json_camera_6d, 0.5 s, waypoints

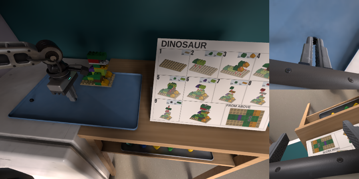R 351 96 187, 0 70 72, -97 -19 18, 110. L -261 32 523, 0 70 71, -11 71 -70, 8. Base. Head 15 46. Camera 433, 0 -70 -72
{"right": {"position": [0.351, 0.096, 0.187], "rotation": [-0.258, 0.694, -0.672, -0.966, -0.185, 0.180], "gripper": 0.110}, "left": {"position": [-0.261, 0.032, 0.523], "rotation": [0.994, 0.078, -0.070, -0.105, 0.710, -0.697], "gripper": 0.008}, "base": [0.000, 0.000, 0.000], "head": [0.260, 0.801]}

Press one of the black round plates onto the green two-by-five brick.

{"right": {"position": [0.351, 0.096, 0.187], "rotation": [-0.258, 0.694, -0.672, -0.966, -0.186, 0.180], "gripper": 0.110}, "left": {"position": [-0.210, -0.118, 0.475], "rotation": [0.994, 0.078, -0.071, -0.105, 0.710, -0.697], "gripper": 0.000}, "base": [0.000, 0.000, 0.000], "head": [0.259, 0.801]}
